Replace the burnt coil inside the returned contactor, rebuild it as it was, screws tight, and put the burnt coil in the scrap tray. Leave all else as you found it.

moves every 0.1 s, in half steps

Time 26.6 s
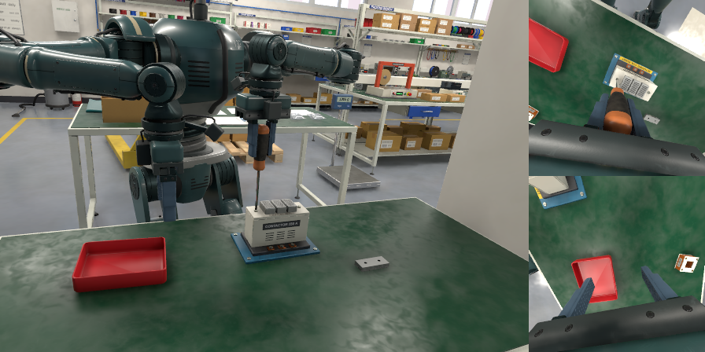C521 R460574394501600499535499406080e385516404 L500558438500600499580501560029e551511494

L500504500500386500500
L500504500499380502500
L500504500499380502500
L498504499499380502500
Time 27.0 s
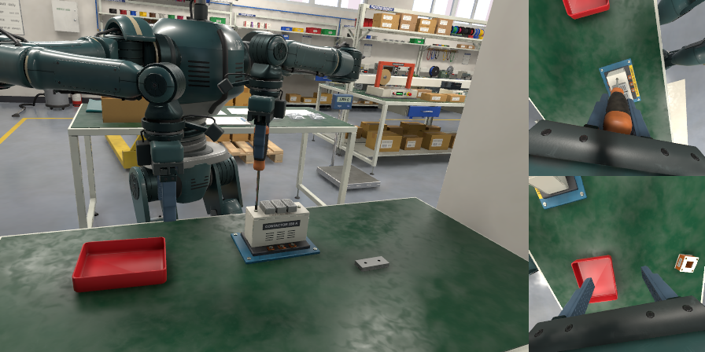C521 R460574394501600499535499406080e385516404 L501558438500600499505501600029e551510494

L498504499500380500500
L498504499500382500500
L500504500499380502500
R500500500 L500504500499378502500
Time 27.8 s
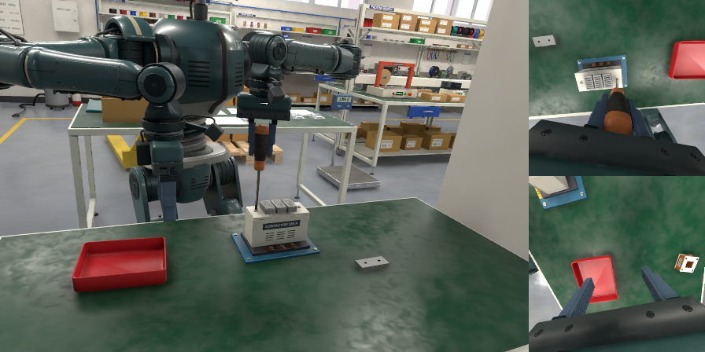C521 R460574394501600499535499406080e385516404 L501558438500600500400500497029e551508494

L498504499498380499500
L500504500499380502500
L500504500499380502500
L498504499500378500500
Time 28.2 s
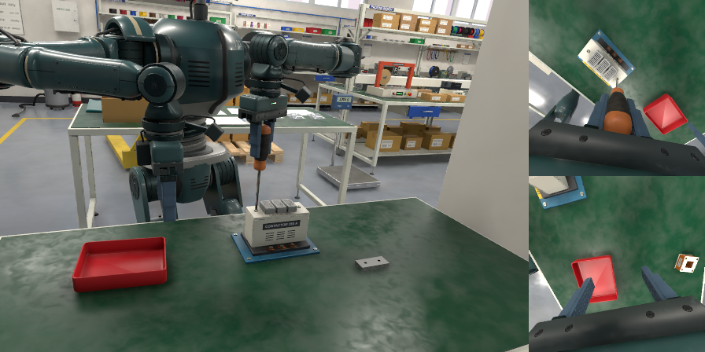C521 R460574394501600499535499406080e385516404 L501558438500600500439500421029e551507494

L498504499500380500500
L500504500500380500500
L500504500500380500500e499486502
L500502500500390500500
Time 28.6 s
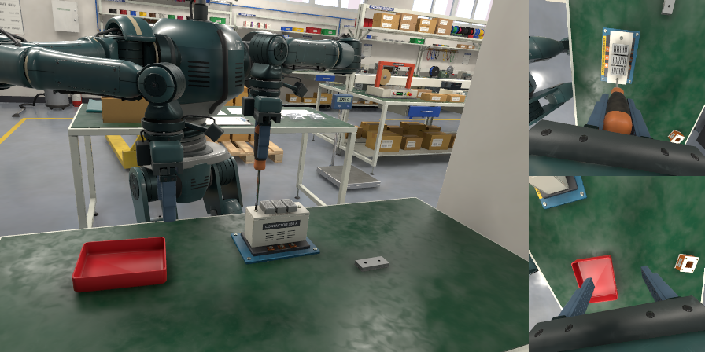C521 R460574394501600499535499406080e385516404 L500558438500600500533500406029e551505494

L500498500500432500500
L500492500500486500500
L500492500500548500500
L500496500500594500500
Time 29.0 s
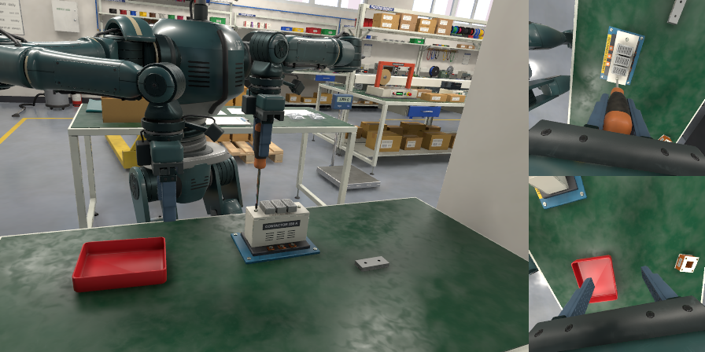C521 R460574394501600499535499406080e385516404 L500557438500600500527500404029e551503495

L500498500500614500500
L498500499500618500500
L498500499500616500500
L500500500500618500500
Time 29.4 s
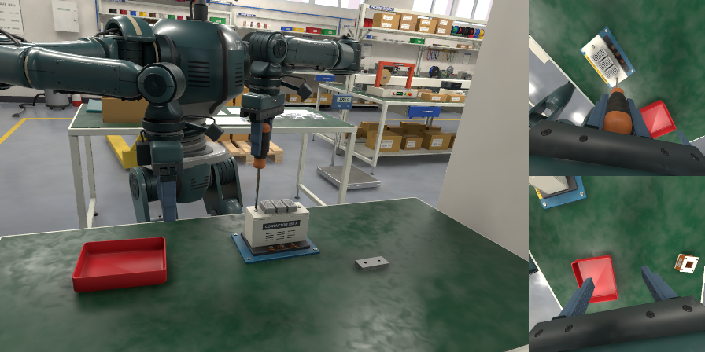C521 R460574394501600499535499406080e385516404 L500557438500600500443500418029e550505494

L500498500500618500500
L500500500500618500500
L500500500499618502500
L500500500499618502500
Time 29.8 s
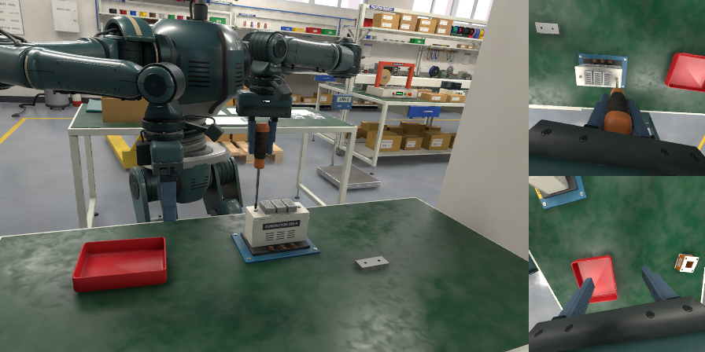C521 R460574394501600499535499406080e385516404 L500557438500600500400500492029e551507494

L500500500500616500500
L500500500500616500500
L500500500500616500500
L500500500500616500500
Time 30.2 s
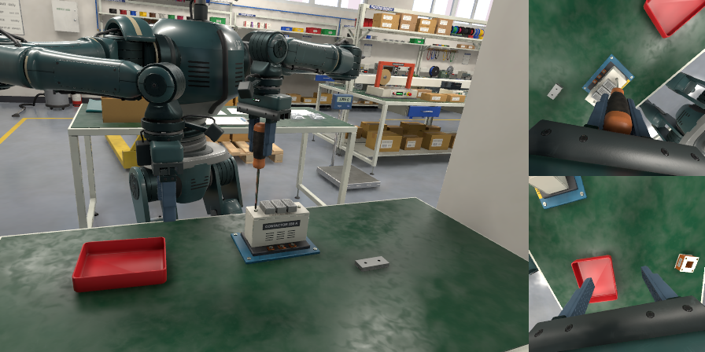C521 R460574394501600499535499406080e385516404 L500557438500600500430500571029e551508494

L500498500500618500500
L500498500500618500500
L500500500500616500500
L499500502500616500500
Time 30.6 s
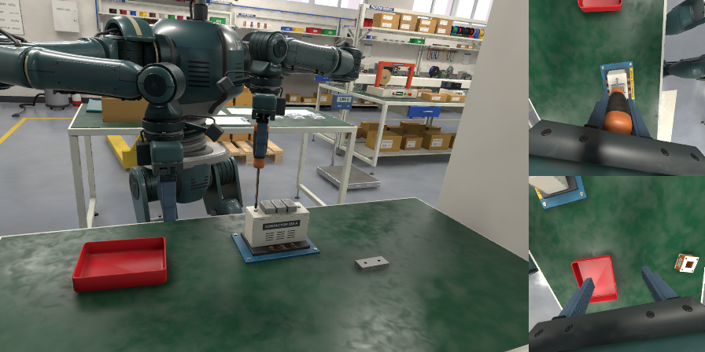C521 R460574394501600499535499406080e385516404 L500557438500600499510501599029e551510494

L499500502500618500500
L500500500500616500500
L501500498500616500500
L500502500500608500500
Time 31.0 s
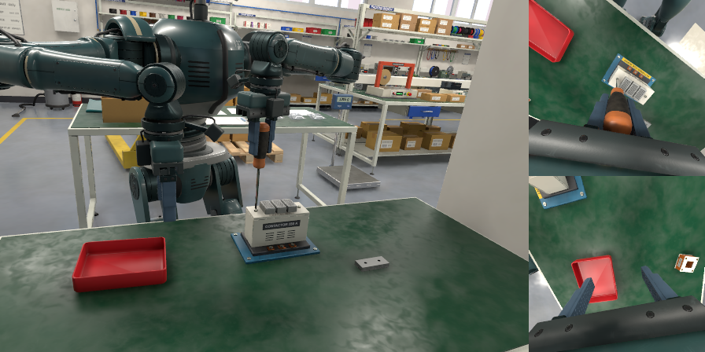C521 R460574394501600499535499406080e385516404 L500557438499600499582501557029e551511494

L500506500500570500500
L500510500500518500500
L500508500500454500500
L498504499500406500500
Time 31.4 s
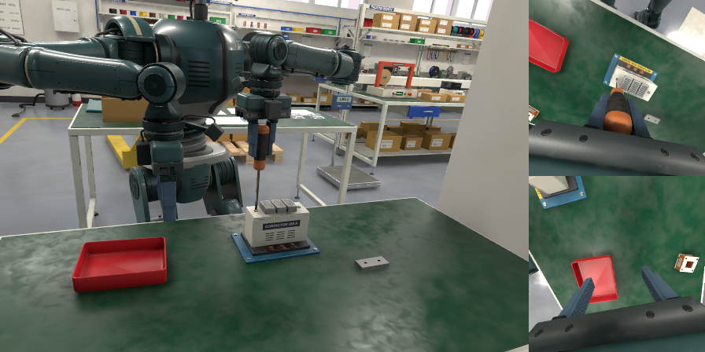C521 R460574394501600499535499406080e385516404 L500558438500600499580501560029e551511494

L500504500502386501500
L500504500499380502500
L499504502499380502500
L497504501500388500500
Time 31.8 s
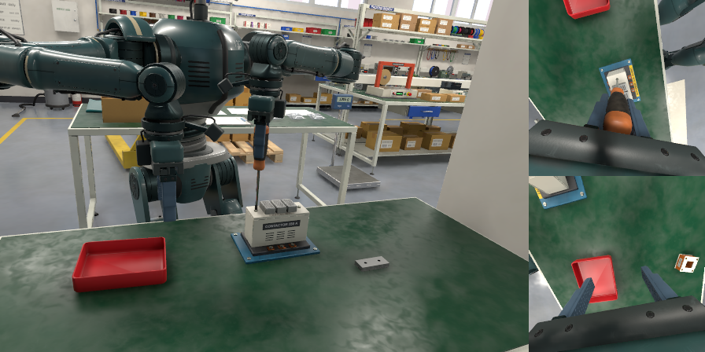C521 R460574394501600499535499406080e385516404 L501558438500600499506501600029e551510494

L498504499500430500500
L498504499501472503500
hold
hold
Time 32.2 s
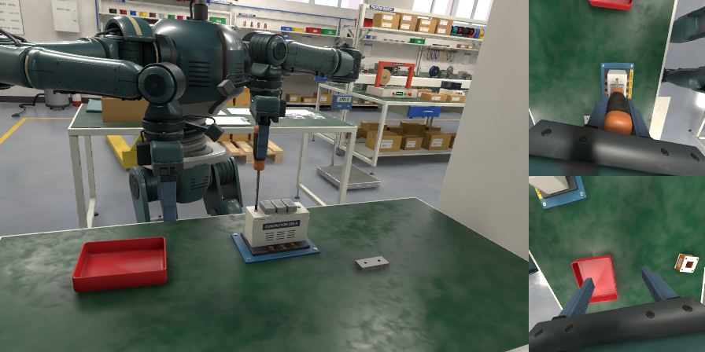C521 R460574394501600499535499406080e385516404 L501558438500600500485501599029e551510494

L497504501499450502500
L497504501499402502500
L498504499499384502500
L498504499499382502500
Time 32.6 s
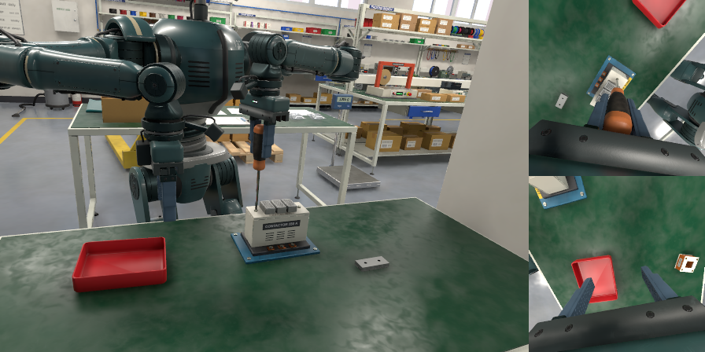C521 R460574394501600499535499406080e385516404 L501558438501600499427501568029e551510494

L498504499499378502500
L498504499499378502500
L498504499499380502500
L498504499500380500500
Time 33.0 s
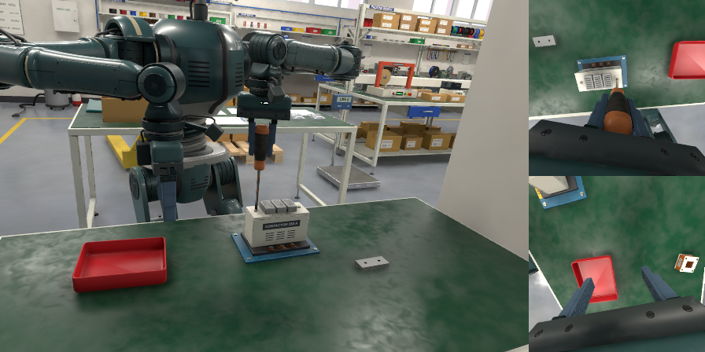C521 R460574394501600499535499406080e385516404 L501558438500600500401500486029e551509494

L498504499500380500500
L498504499499378502500
L500504500497380501500
L500504500500382500500
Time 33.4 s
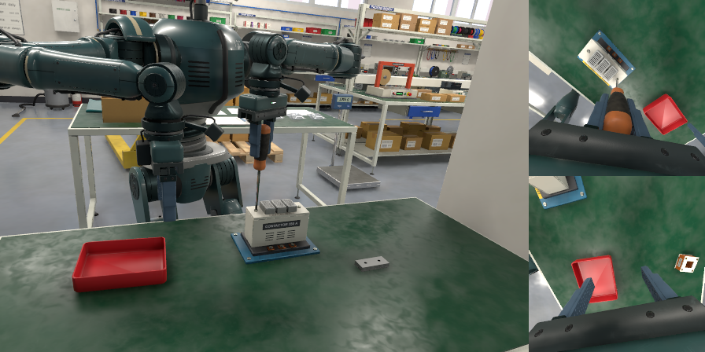C521 R460574394501600499535499406080e385516404 L500558438500600500449500414029e551507494

L498504499500380500500
L498504499500380500500
L500504500500380500500
L500502500500388500500
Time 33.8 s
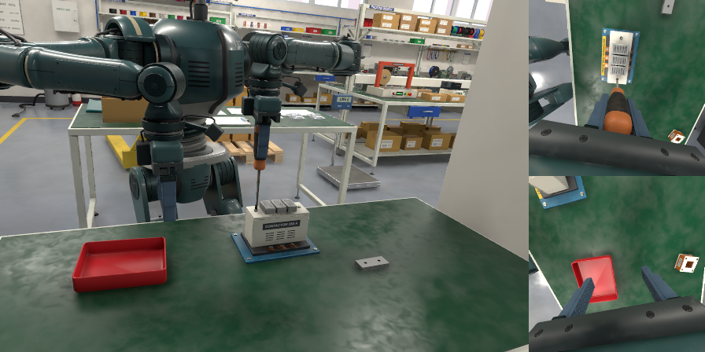C521 R460574394501600499535499406080e385516404 L500558438500600500523500403029e551506494

L500498500500432500500
L500492500500488500500
L500492500500548500500
L500496500500594500500
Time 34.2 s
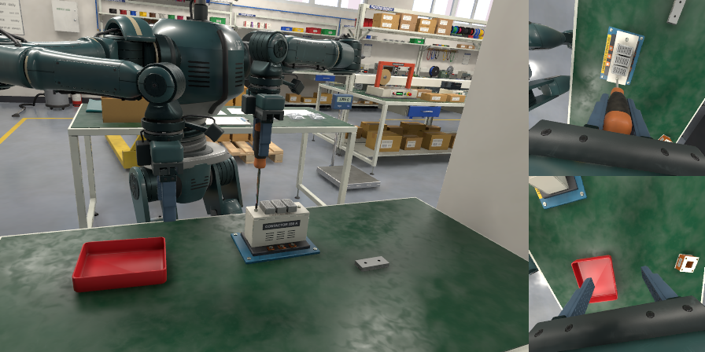C521 R460574394501600499535499406080e385516404 L500557438500600500527500404029e551505494

L500498500500614500500
L500498500500618500500
L500500500500616500500
L500500500500616500500
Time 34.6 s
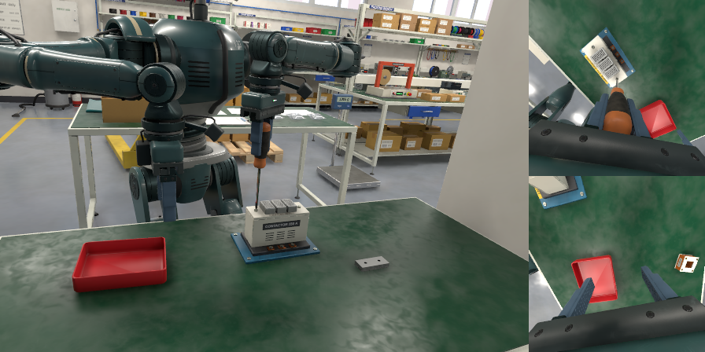C521 R460574394501600499535499406080e385516404 L500557438500600500443500418029e551507494

L500500500500616500500
L500500500500616500500
L500500500500616500500
L500500500500618500500
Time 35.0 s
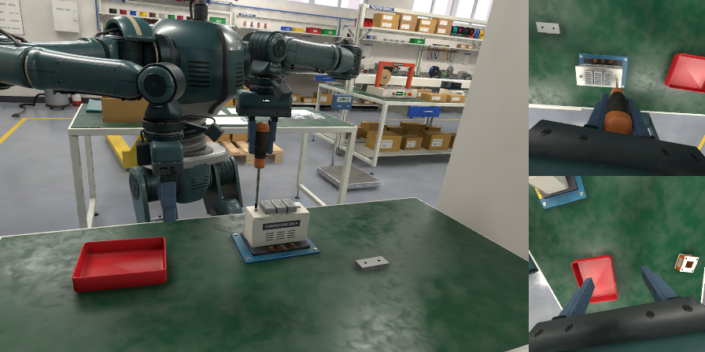C521 R460574394501600499535499406080e385516404 L500557438500600500400500491029e551508494

L500500500500618500500
L500500500500618500500
L498500499500618500500
L498498499500618500500
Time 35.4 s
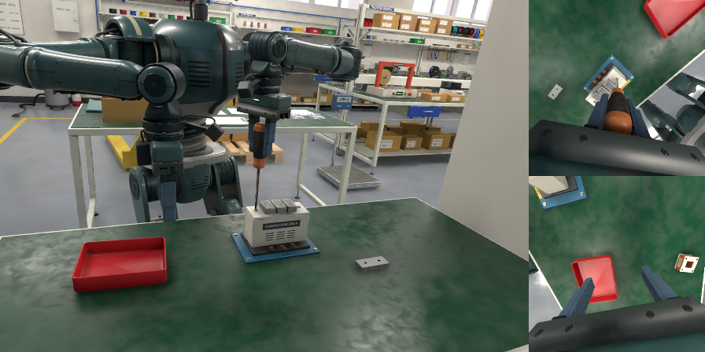C521 R460574394501600499535499406080e385516404 L500557438500600499422501563029e551509494

L500498500500618500500
L500500500502616501500
L500500500502616501500
L500500500500618500500
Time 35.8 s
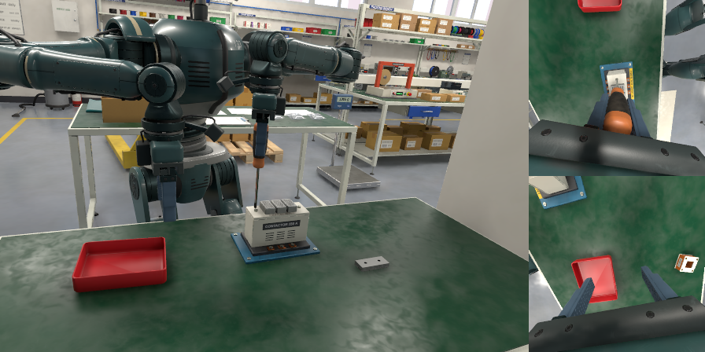C521 R460574394501600499535499406080e385516404 L500557438500600500510500599029e551510494

L500500500500618500500
L500500500500616500500
L500500500500618500500
L500502500500610500500
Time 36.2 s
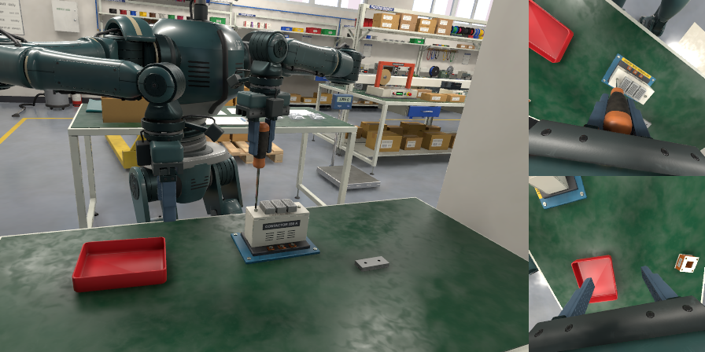C521 R460574394501600499535499406080e385516404 L500557438500600500583501556029e551511494

L500506500500568500500
L500510500500516500500
L500508500500454500500
L500504500500406500500
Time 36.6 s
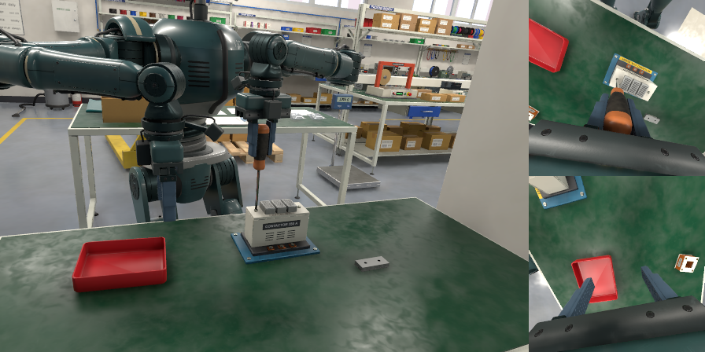C521 R460574394501600499535499406080e385516404 L500558438500600499585500552029e551512494

L500504500500386500500
L500504500499382502500
L499504502499378502500
L497504501499380502500
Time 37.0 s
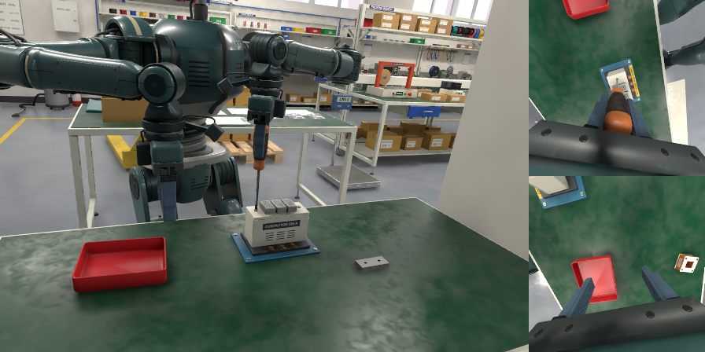C521 R460574394501600499535499406080e385516404 L501558438500600499506501600029e551511494

L498504499500380500500
L498504499499378502500
L500504500499380502500
L500504500499380502500
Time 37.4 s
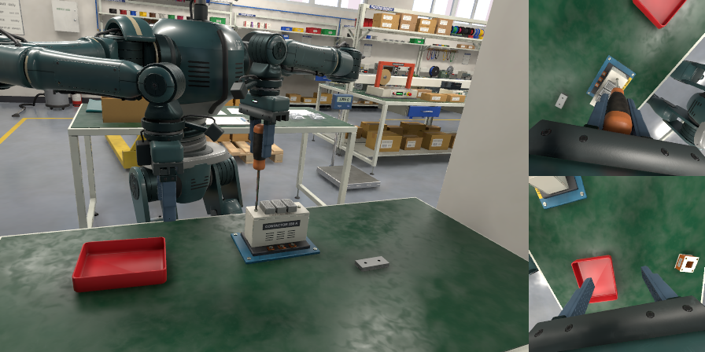C521 R460574394501600499535499406080e385516404 L501558438501600499426501568029e551510494

L498504499499380502500
L498504499499380502500
L498504499499380502500
L498504499499380502500
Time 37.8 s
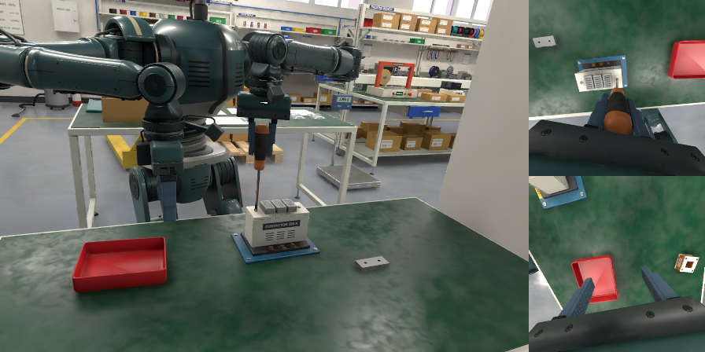C521 R460574394501600499535499406080e385516404 L501558438500600500401500486029e551509494

L498504499499378502500
L498504499500380500500
L498504499500380500500
L500504500499380502500
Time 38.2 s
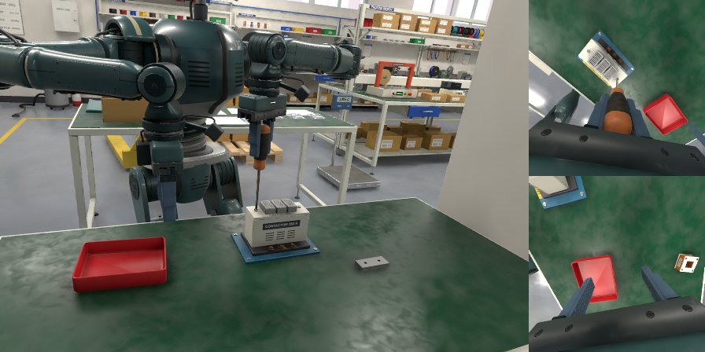C521 R460574394501600499535499406080e385516404 L500558438501600500449500414029e550508494

L500504500499380502500
L500504500500380500500
L498504499500378500500
L500502500500388500500
